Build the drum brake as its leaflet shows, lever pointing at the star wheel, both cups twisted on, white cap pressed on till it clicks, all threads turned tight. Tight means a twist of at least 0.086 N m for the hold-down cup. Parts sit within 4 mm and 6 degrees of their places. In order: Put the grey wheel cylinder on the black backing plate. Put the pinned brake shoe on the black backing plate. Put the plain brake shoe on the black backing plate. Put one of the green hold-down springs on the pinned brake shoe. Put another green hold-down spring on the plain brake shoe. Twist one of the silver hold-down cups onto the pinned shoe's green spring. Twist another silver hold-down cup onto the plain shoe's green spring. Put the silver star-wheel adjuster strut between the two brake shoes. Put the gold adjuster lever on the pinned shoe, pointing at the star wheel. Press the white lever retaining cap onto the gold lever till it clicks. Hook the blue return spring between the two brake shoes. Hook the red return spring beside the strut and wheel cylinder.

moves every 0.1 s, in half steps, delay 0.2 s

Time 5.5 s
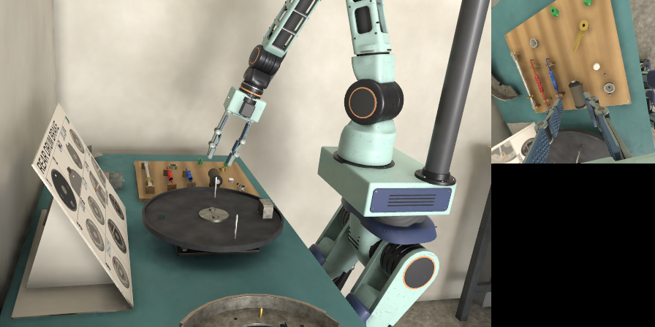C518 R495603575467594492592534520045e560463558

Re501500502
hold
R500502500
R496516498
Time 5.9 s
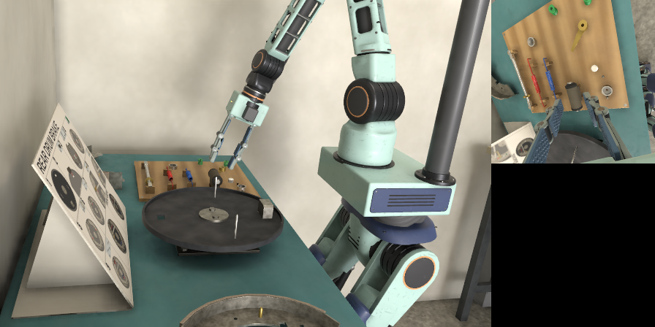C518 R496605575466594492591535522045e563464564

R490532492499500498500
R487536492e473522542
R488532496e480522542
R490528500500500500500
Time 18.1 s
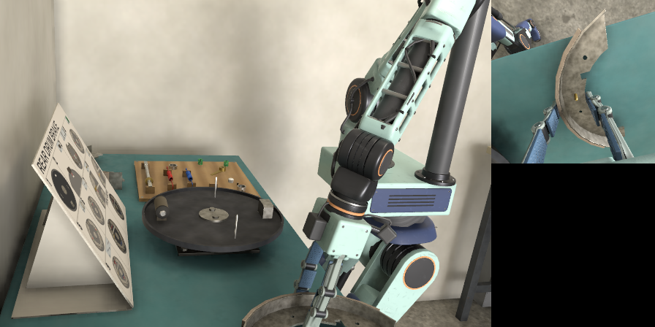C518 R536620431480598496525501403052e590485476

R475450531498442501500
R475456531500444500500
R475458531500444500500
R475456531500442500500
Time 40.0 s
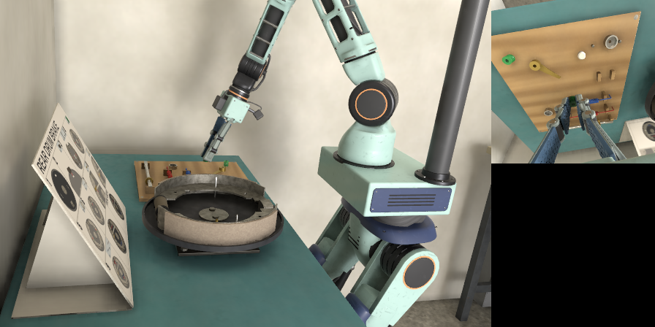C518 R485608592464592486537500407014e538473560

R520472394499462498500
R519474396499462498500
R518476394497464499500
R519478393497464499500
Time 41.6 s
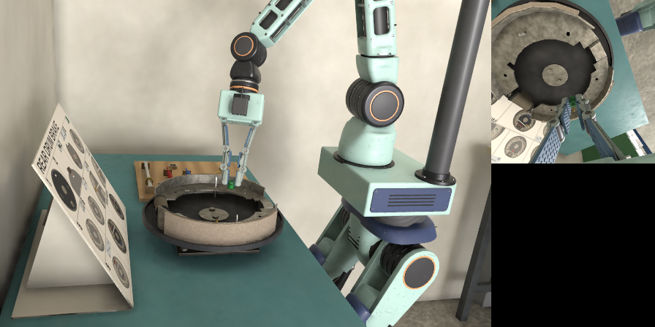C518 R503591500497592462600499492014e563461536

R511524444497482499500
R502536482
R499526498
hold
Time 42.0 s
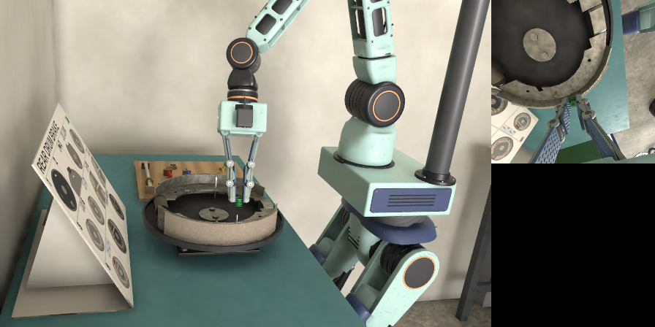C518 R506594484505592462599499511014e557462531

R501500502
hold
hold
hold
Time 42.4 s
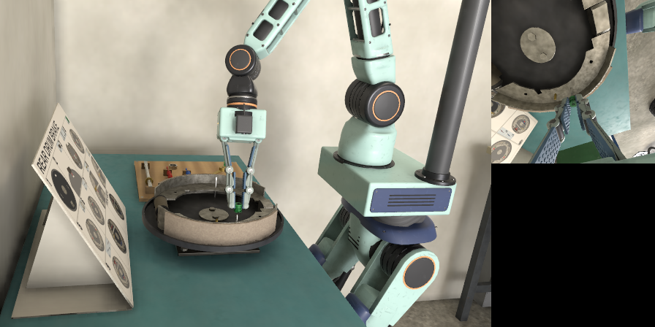C518 R506596484505592461599499510014e554463530

R499500498
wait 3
R499502503499500503500
R501504504
R502508503
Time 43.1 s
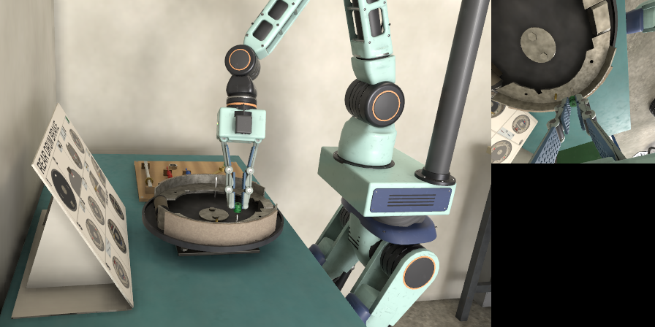C518 R506596484505592461599499510014e554463530

R501510502
R500512500
R500512500
R500516500
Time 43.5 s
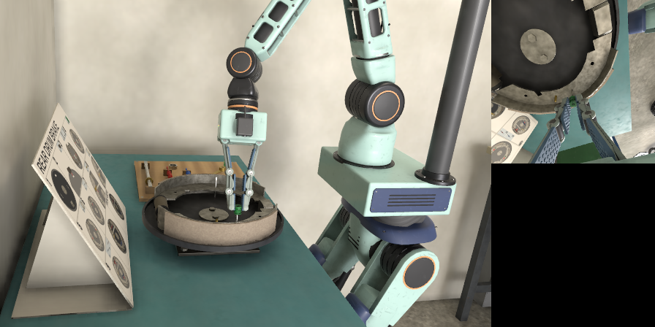C518 R506598484504592461599500510014e553464530

R500520500
R500520500
R500518500
R500516500
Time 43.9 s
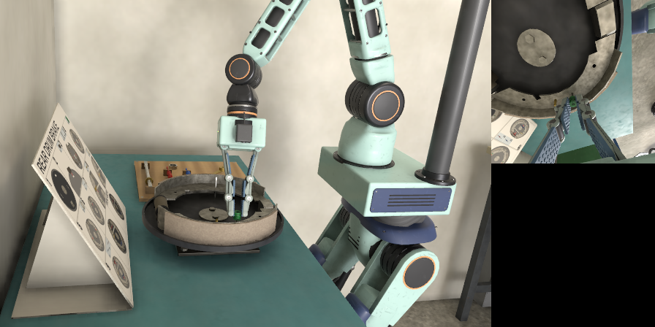C518 R506601484504592461599500510014e550465529

R500512500e490506492
R498506501e496502493
R500502500e498502497
hold
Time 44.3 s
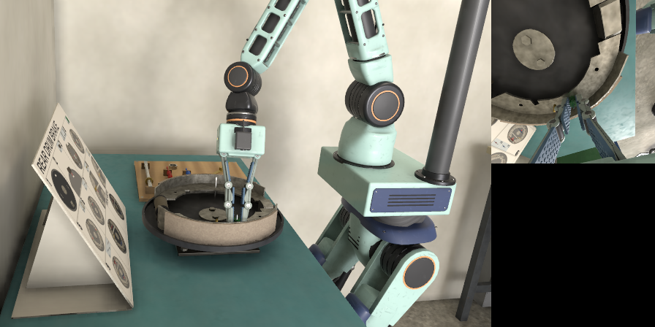C518 R506605484504592461599500510014e547466528

hold
R500502500500500500510
R500502500500500500506
hold
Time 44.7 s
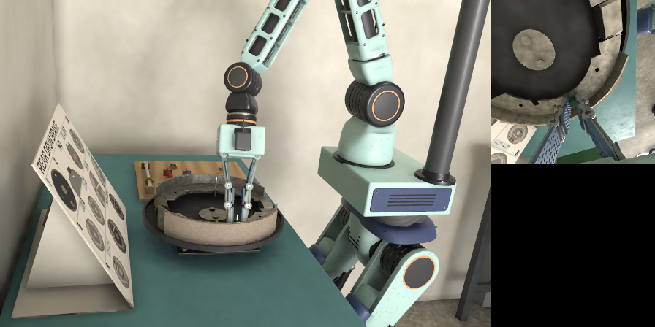C518 R506605484504592461599500510014e547466528

hold
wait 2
R500476507
R498456518500500500510
R498452540506498501500
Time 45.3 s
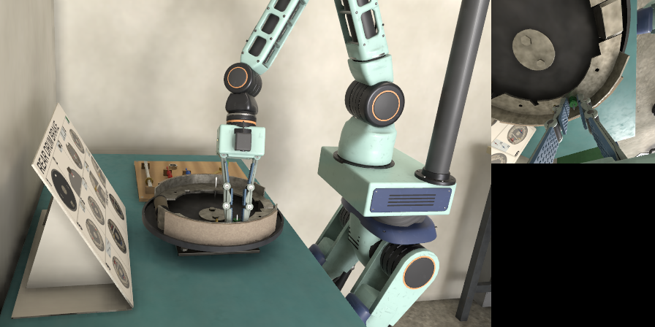C518 R506605484504592461599500510020e547466528

R497462563511498502500
R496480587514498503500
R495498607518498502500
R494506613521498503500
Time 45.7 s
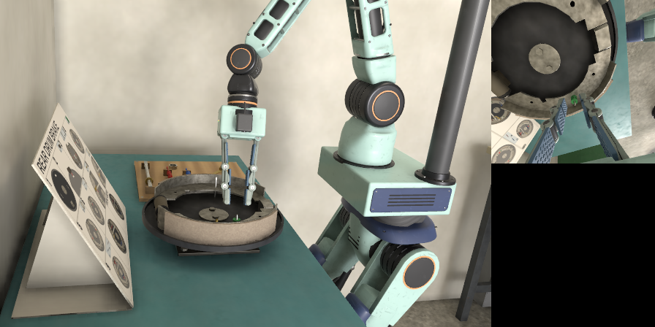C518 R505596493503594465599501511030e557462532

R495506614521498503500
R495506614519496504500
R494508613519496504500
R494510613522498504500
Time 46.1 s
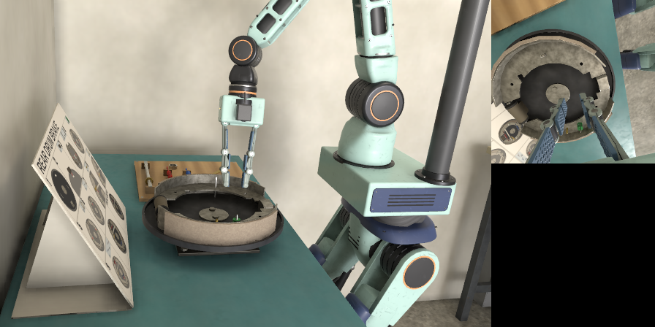C518 R504596517501597477599502513030e561461535

R494512613522498504500
R494514613521498503500
R494516613521498503500
R494518615521496503500
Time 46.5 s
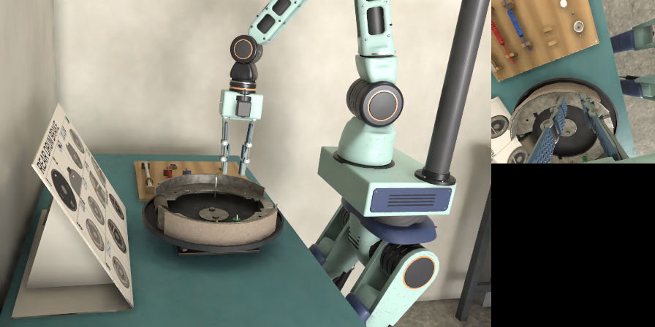C518 R503597538499599489599503515030e561461538

R494520613521496503500
R495522610521498503500
R493524611522498504500
R493524611521496503500
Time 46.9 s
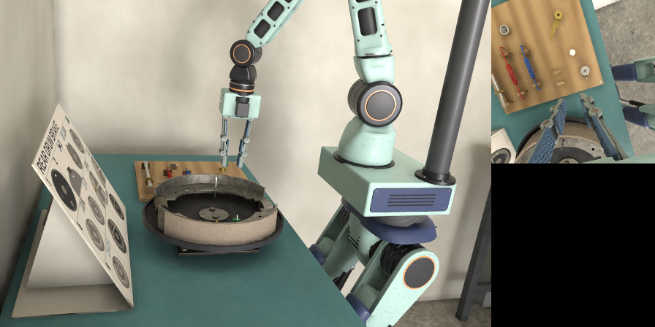C518 R502601565497600505598502518030e555463541

R494526613521496503500e447522511
R493528611521498503500
R495528610521498503500
R495528610521496503500
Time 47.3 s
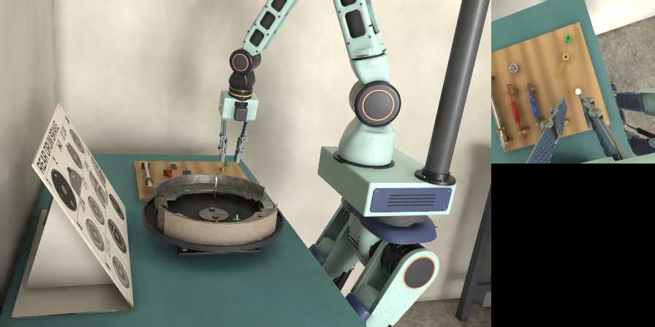C518 R501606589494598519598502520030e546466545

R495528607519496504500
R495524588517498503500
R495518568513498501500
R497510536508498502500
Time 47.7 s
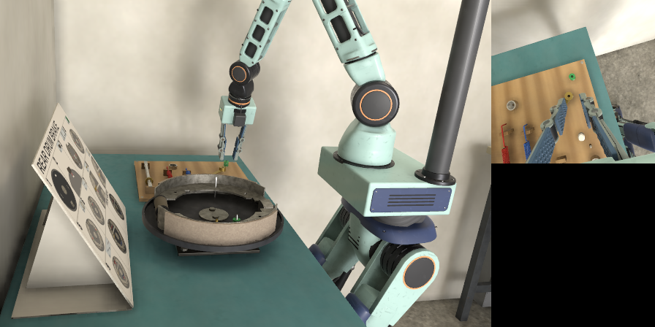C518 R500612613492594532597500522030e535473552

hold
R500500500
hold
R498504501
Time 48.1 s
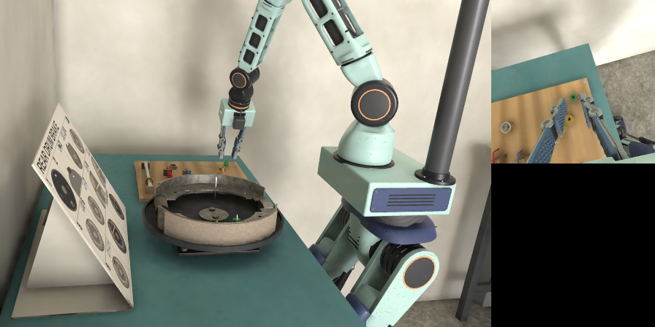C518 R500615622491592537597500523030e530476555

R497516507
R497530514
R497534514
R497526509
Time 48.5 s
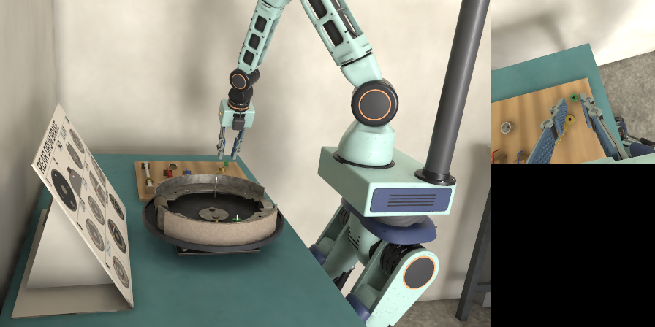C518 R499616623491592538597500523030e529477555

R499514506
hold
hold
R500500500500500500470
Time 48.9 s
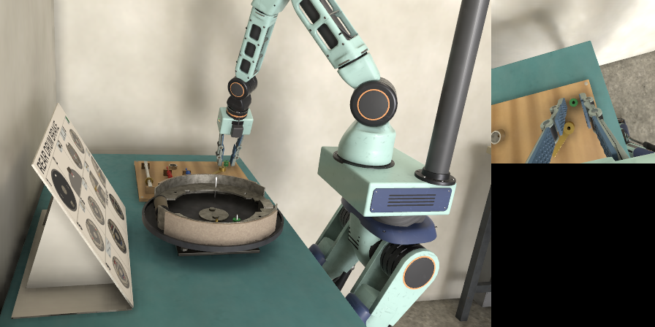C518 R499622625491592538597500523030e525481559

hold
hold
hold
hold
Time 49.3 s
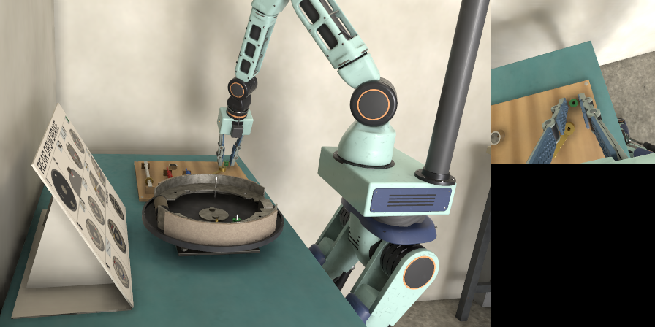C518 R499622625491592538597500523021e525481559

hold
hold
hold
R499480481
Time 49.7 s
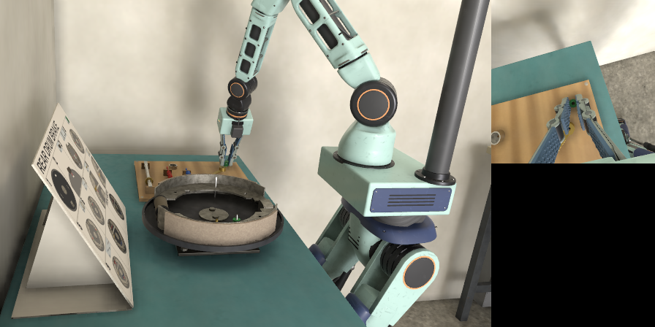C518 R499622625491592538597500523014e525481559

R498464458
R495460428500498500500
R494468405499496498500
R494472395502496499500
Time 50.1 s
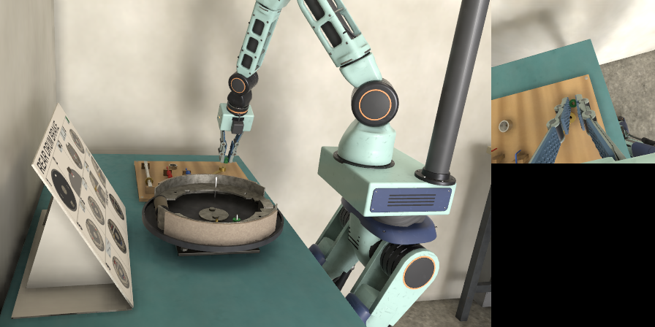C518 R499618621491592538597500523014e528478554

R495472392502496499500
R492472392499496498500e538482407
R493470394499496498500
R493472394499496498500
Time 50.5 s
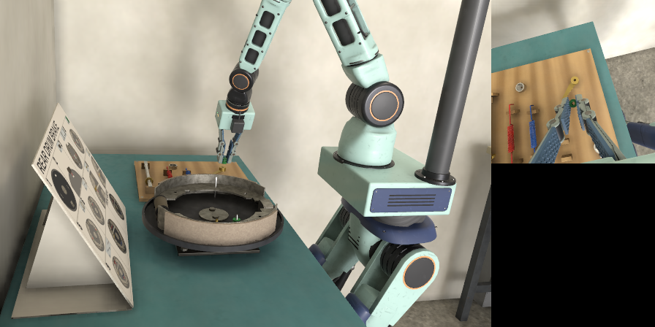C518 R497610596489592538596500527014e534473535

R493472394500496500500
R494472391500496500500
R495472392499494498500
R495470392
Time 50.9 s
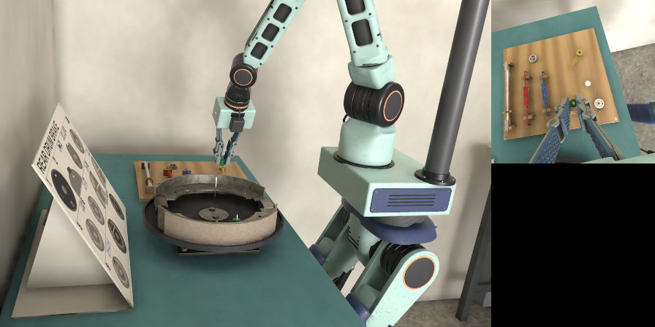C518 R496604573488592538595500530014e545469517

R492470392499496498500e554494466
R492472392500496500500
R493476396500496500500
R495490421499496498500
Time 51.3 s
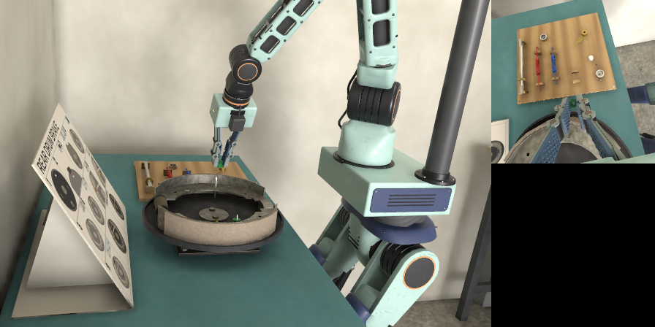C518 R495597549488592537594499533014e558467508

R496508452
R497510478
R498504494
hold
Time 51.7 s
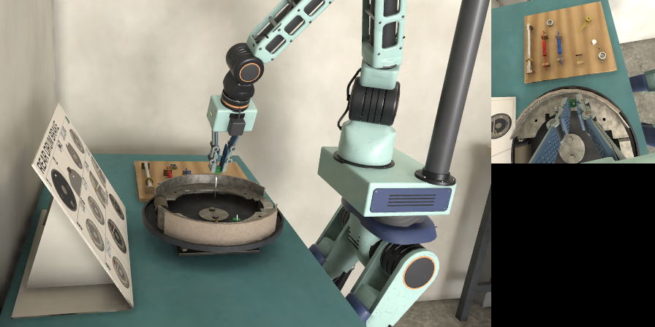C518 R494596535487592537594499535014e563468503

hold
R499500503
R499502506498498501500
R499504506
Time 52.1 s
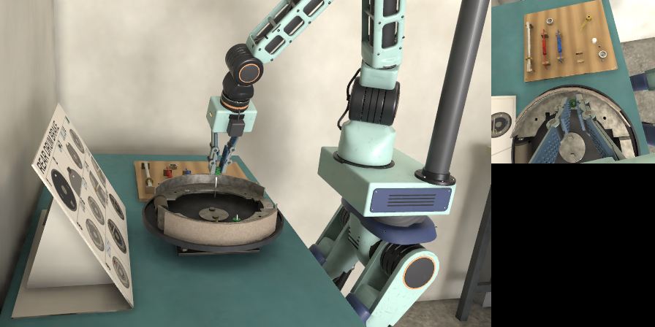C518 R494596534487592537594499535014e563468503

R499504503500500500500
R500506500
R499508498
R500512500
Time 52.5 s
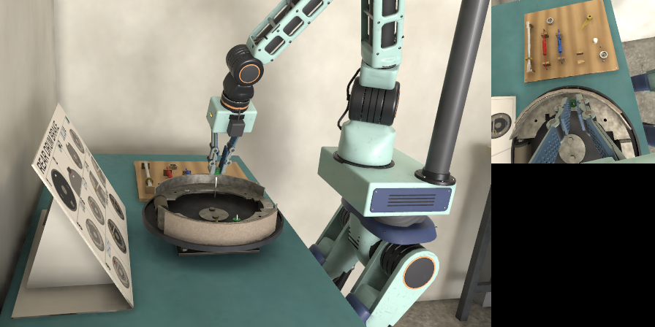C518 R493597535487592536593500535014e563468504

R500514500
R500516500
R500518500
R501520502
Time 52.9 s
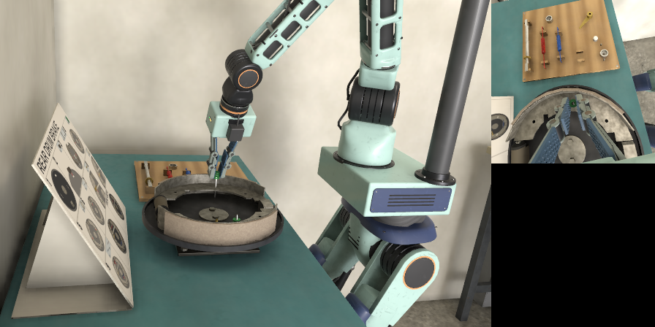C518 R493600535487592536594499535014e561469502

R500520500
R500516500
R500512500
hold
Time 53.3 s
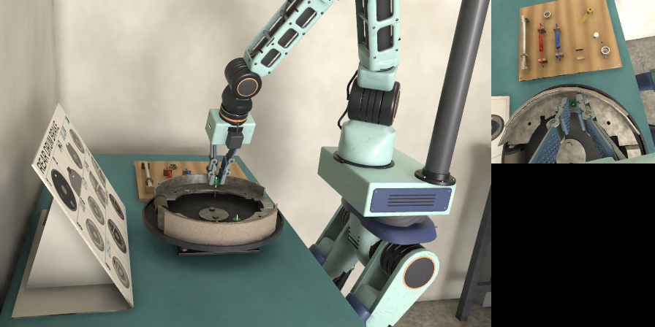C518 R493604535487592536594499535014e558471499

R500502500
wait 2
R500500500500500500510
R500500500500500500506
hold
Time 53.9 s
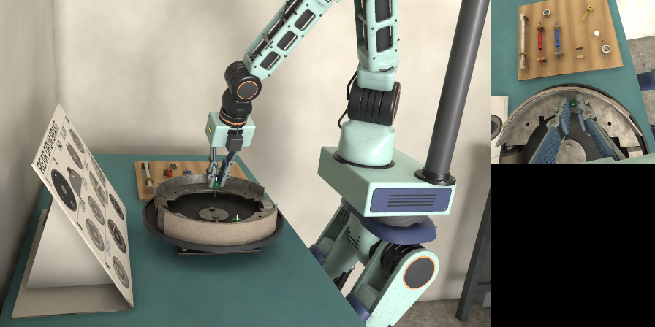C518 R493605535487592536594500535014e557472498

hold
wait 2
R503478493e521492505
R503456493500500500517e535480520
R491454518496498498500e518476541
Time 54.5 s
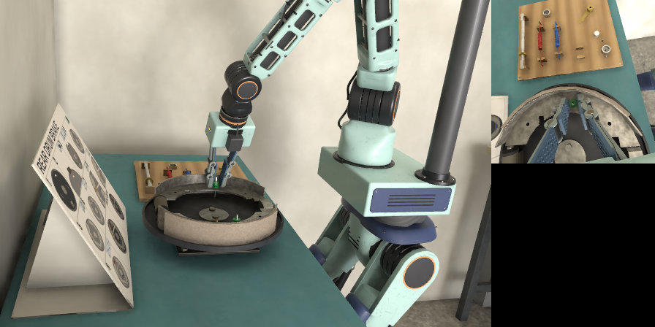C518 R493605535487592536594500535020e557472498

R474464554492498496500
R458484581489496495500
R455500594488496493500
R452510600488496493500
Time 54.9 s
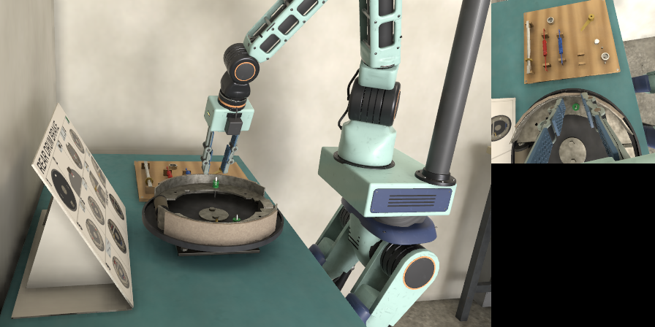C518 R491596540488594533593499536037e560467507

R452514600487496495500
R455518601487494495500e426520558
R455522601487494495500e424528559
R454528599488496496500
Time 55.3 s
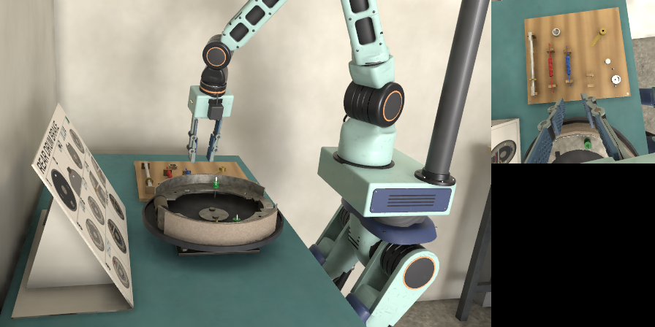C518 R482597558491597525592498539037e545469520

R455532598488496496500
R457536594488496496500
R458540591488494496500
R459542593488494496500
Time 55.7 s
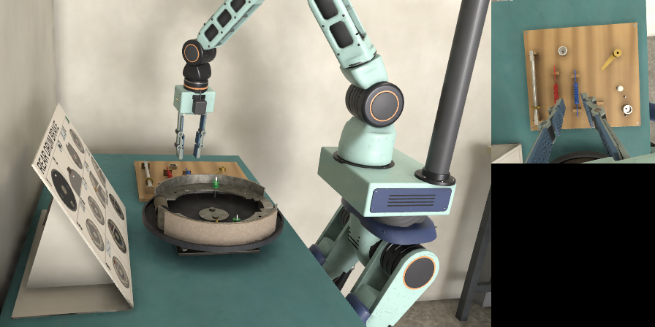C518 R471604582496599513590498543037e528477535

R460542587489496498500
R466534574492498498500e468554577
R475524553493498500500e483540564
R489512529e494520538
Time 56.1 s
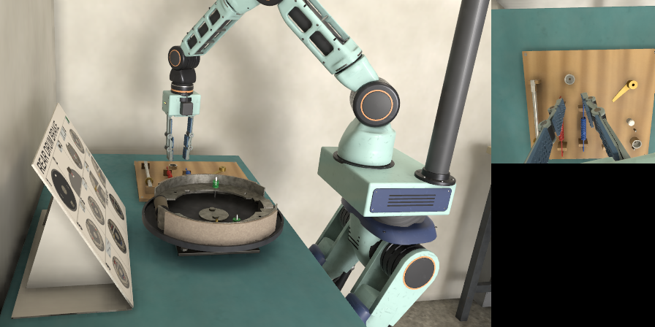C518 R462613602500600503589499546037e515490553

R496504508e501504512
hold
hold
R501512502500500500500
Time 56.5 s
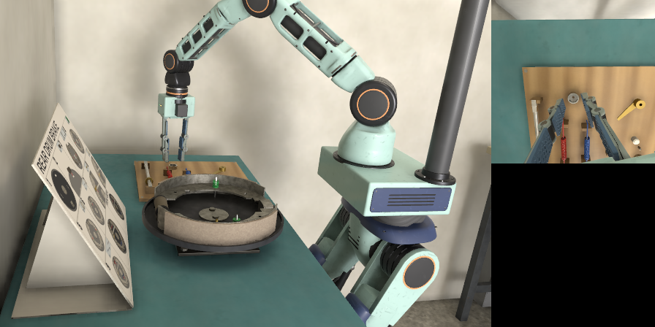C518 R458616609500600499588500547037e512496563

R501522502
R498524501
R498520501
R500512500
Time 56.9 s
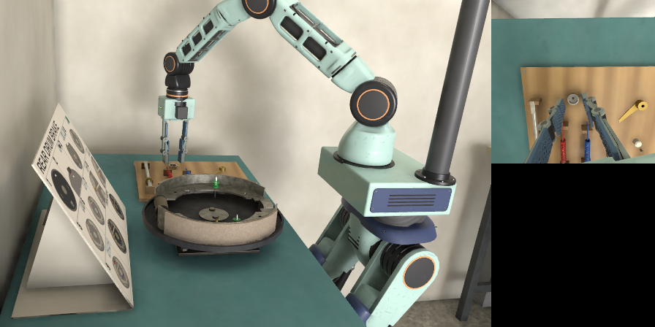C518 R458619609500600499588500547037e512497563

Re503500508
hold
hold
hold
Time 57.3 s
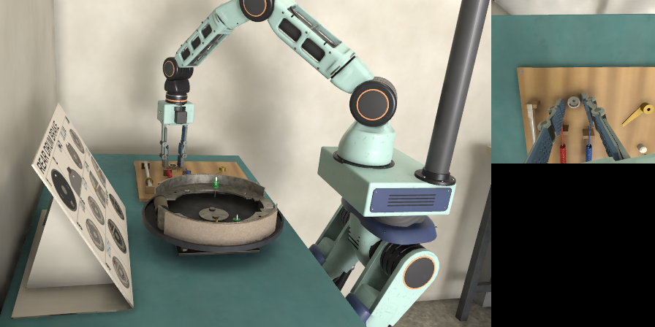C518 R458621609500600499588500547037e511498564

R500500500500500500472
hold
hold
hold
hold
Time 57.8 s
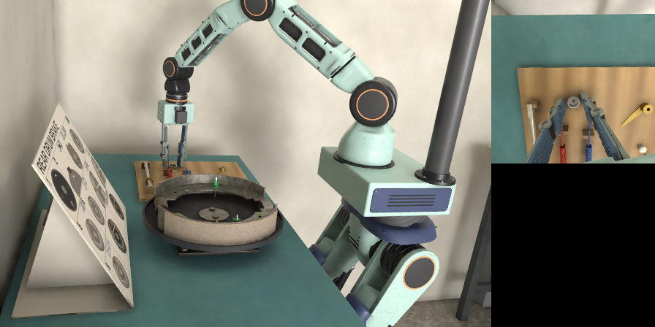C518 R458621609500600499588500547030e512498565

hold
hold
hold
R503474493500498500500
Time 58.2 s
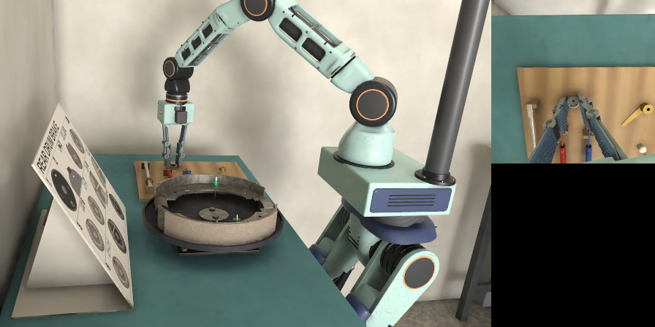C518 R458621609500600499588500547023e512498565

R508452480500496500500
R520450448500492500500
R529462422501486497500
R532468408501484497500
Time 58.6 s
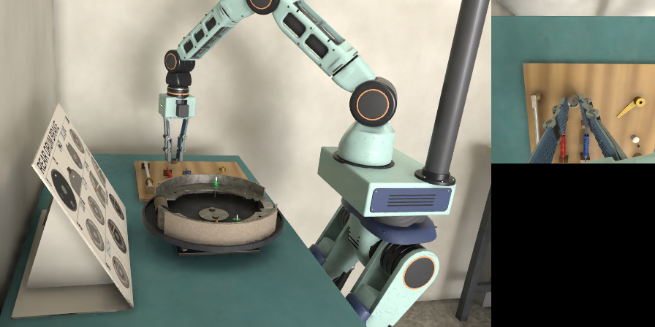C518 R459615606499600500587501549023e514494563

R535470406499484498500
R537470405499482498500e542452448
R535470406499482498500
R534470407499484498500
